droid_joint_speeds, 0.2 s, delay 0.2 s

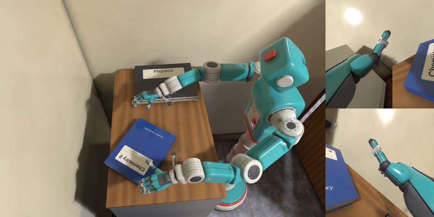R joints 91 14 -76 47 -131 29 -134, 577 -34 93, 53 32 -78, 82 5 57, 13, tips 70 41 41, 14 64 82, 3 65 83, -8 65 80, -20 72 66. L joints 78 34 -36 51 39 -45 24, 562 279 95, 56 -10 -82, -81 -30 -51, 11, tips 70 -41 41, 14 -62 82, 3 -62 83, -8 -62 80, -20 -72 66. Torso joints 447. Camera 531 514 824, -5 -59 -81, -100 8 0

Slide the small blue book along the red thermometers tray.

[0.11, 0.04, -0.06, 0.09, 0.03, 0.06, 0.07, 0.78, 0.000, 0.000, 0.000, 0.000, 0.000, 0.000, 0.000, 0.000, 0.000, 0.000, 0.000, 0.000, 0.000, 0.000, 0.000, -0.01, -0.04, 0.24, 0.10, -0.12, -0.16, -0.08, 0.83, 0.000, 0.000, 0.000, 0.000, 0.000, 0.000, 0.000, 0.000, 0.000, 0.000, 0.000, 0.000, 0.000, 0.000, 0.000, -0.089]
